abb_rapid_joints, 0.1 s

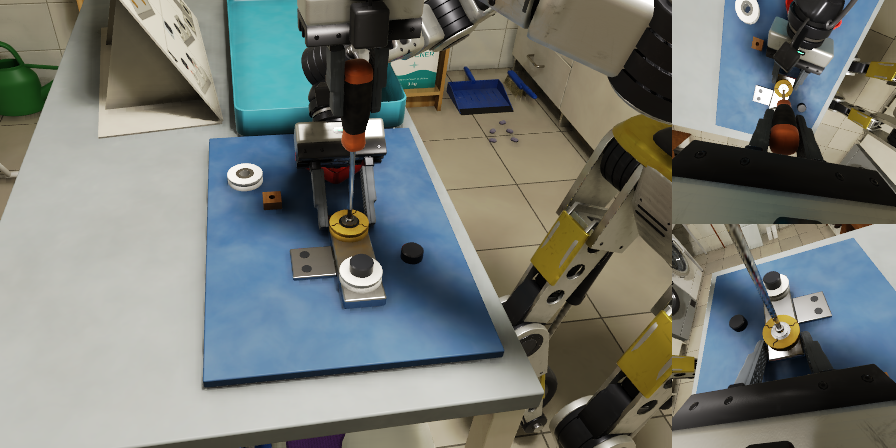R joints 33 33 -40 92 -97 63 -51, 481 -65 32, 15 76 -63, 98 -20 0, 48. L joints 93 0 -78 64 -93 102 148, 485 -46 208, -1 0 -100, -99 11 1, 29. Torso joints 438. Camera 703 489 530, -27 -71 -65, -94 33 2
T_ROB_R: MoveAbsJ [33.3,32.8,-40.0,91.7,-97.4,63.1,-50.8], vmax, fine, tool0;
T_ROB_R: g_MoveTo 47.6;
T_ROB_L: MoveAbsJ [92.5,-0.4,-77.9,64.3,-92.7,102.0,148.4], vmax, fine, tool0;
T_ROB_L: g_MoveTo 29.0;
Set_torso [437.5];

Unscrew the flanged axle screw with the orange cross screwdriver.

T_ROB_R: MoveAbsJ [33.3,32.8,-40.0,91.6,-97.3,63.1,-50.9], vmax, fine, tool0;
T_ROB_R: g_MoveTo 37.6;
T_ROB_L: MoveAbsJ [93.2,-0.6,-78.0,63.8,-92.2,102.3,132.2], vmax, fine, tool0;
T_ROB_L: g_MoveTo 19.0;
